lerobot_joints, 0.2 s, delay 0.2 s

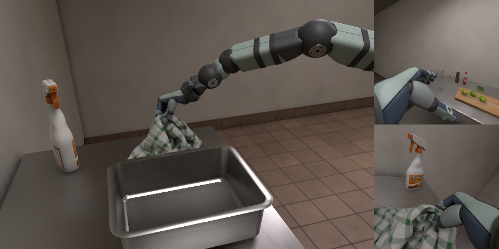R joints 126 52 -64 54 -24 -2 66, 357 -846 1015, 53 -14 -84, -11 -99 9, 0, tips 14 31 105, 19 44 106, 1 42 106, -10 39 102. L joints 146 57 42 125 5 17 -3, 525 98 1211, 30 -84 -45, -94 -17 -30, 81, tips 13 10 103, 18 -89 104, 3 -89 105, -11 -90 102. Torso joints 744. Camera 1036 -329 1414, -77 -48 -43, -51 86 -4
{"right_j1.pos": 125.9, "right_j2.pos": 51.9, "right_j3.pos": -63.6, "right_j4.pos": 53.8, "right_j5.pos": -24.3, "right_j6.pos": -1.9, "right_j7.pos": 65.6, "right_grip.pos": 0, "right_thumb_x.pos": 13.9, "right_thumb_y.pos": 31.4, "right_thumb_z.pos": 105.1, "right_index_x.pos": 18.9, "right_index_y.pos": 44.4, "right_index_z.pos": 106.2, "right_middle_x.pos": 1.2, "right_middle_y.pos": 42.1, "right_middle_z.pos": 105.6, "right_ring_x.pos": -10.5, "right_ring_y.pos": 38.5, "right_ring_z.pos": 102.2, "left_j1.pos": 145.9, "left_j2.pos": 57.2, "left_j3.pos": 42.0, "left_j4.pos": 125.4, "left_j5.pos": 5.2, "left_j6.pos": 16.9, "left_j7.pos": -3.0, "left_grip.pos": 100, "left_thumb_x.pos": 12.6, "left_thumb_y.pos": 10.3, "left_thumb_z.pos": 103.3, "left_index_x.pos": 17.8, "left_index_y.pos": -89.0, "left_index_z.pos": 104.3, "left_middle_x.pos": 3.3, "left_middle_y.pos": -89.5, "left_middle_z.pos": 105.3, "left_ring_x.pos": -10.6, "left_ring_y.pos": -90.1, "left_ring_z.pos": 102.1, "t1.pos": 743.9}

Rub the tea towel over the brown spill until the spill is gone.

{"right_j1.pos": 138.7, "right_j2.pos": 48.3, "right_j3.pos": -76.8, "right_j4.pos": 52.6, "right_j5.pos": -30.9, "right_j6.pos": -6.4, "right_j7.pos": 65.1, "right_grip.pos": 0, "right_thumb_x.pos": 16.8, "right_thumb_y.pos": 65.3, "right_thumb_z.pos": 85.8, "right_index_x.pos": 14.9, "right_index_y.pos": 22.4, "right_index_z.pos": 94.6, "right_middle_x.pos": 4.5, "right_middle_y.pos": 31.8, "right_middle_z.pos": 99.5, "right_ring_x.pos": -10.7, "right_ring_y.pos": 38.9, "right_ring_z.pos": 102.3, "left_j1.pos": 145.8, "left_j2.pos": 57.2, "left_j3.pos": 42.0, "left_j4.pos": 125.3, "left_j5.pos": 5.1, "left_j6.pos": 16.9, "left_j7.pos": -3.1, "left_grip.pos": 100, "left_thumb_x.pos": 12.6, "left_thumb_y.pos": 10.3, "left_thumb_z.pos": 103.3, "left_index_x.pos": 17.8, "left_index_y.pos": -89.0, "left_index_z.pos": 104.3, "left_middle_x.pos": 3.3, "left_middle_y.pos": -89.5, "left_middle_z.pos": 105.3, "left_ring_x.pos": -10.6, "left_ring_y.pos": -90.1, "left_ring_z.pos": 102.1, "t1.pos": 744.2}
